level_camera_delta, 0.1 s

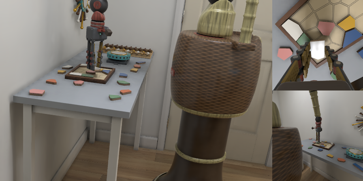R -156 386 1546, 0 100 -1, 67 0 74, 36. Base. Camera 457, 3 30 95, 99 -10 0

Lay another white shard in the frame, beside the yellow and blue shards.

R502499548500536500497 B500500500
